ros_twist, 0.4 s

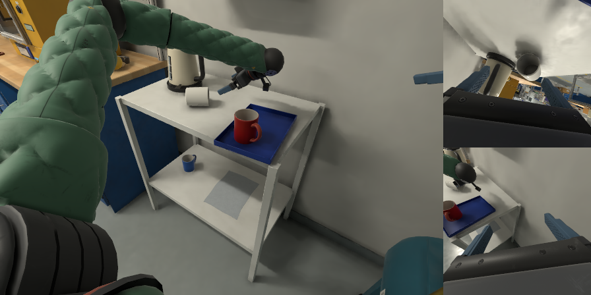R 795 -62 294, 62 64 -46, 78 -54 32, 110. L 830 525 104, 1 83 -56, -98 -11 -17, 110. Camera 133 51 452, 63 46 -63, 59 -81 -1

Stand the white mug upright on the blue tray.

right_twist: {linear: {x: 0.001, y: 0.001, z: 0.000}, angular: {x: 0.00, y: 0.00, z: 0.00}}
right_gripper: {position: 0.110}
left_twist: {linear: {x: -0.046, y: 0.108, z: -0.030}, angular: {x: -0.19, y: 0.17, z: 0.56}}
left_gripper: {position: 0.110}
